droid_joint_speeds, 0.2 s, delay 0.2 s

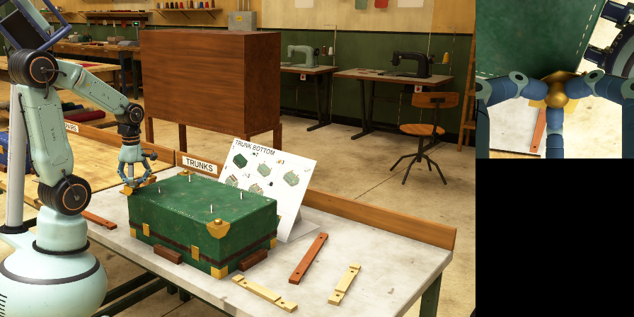R joints 0 -24 139 0 54 -164, 216 2 193, -2 0 -100, -97 26 1, 18, tips 0 -16 131, 16 9 132, -14 8 132. Torso joints 160. Base. Camera -691 -1265 774, 72 63 -31, 66 -75 -1

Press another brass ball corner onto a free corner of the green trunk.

[0.03, 0.08, 0.06, 0.01, -0.15, -0.04, 0.98, 0.000, 0.000, 0.000, 0.000, 0.000, 0.000, 0.000, 0.000, 0.000, 0.000, 0.000, 0.000, 0.00]
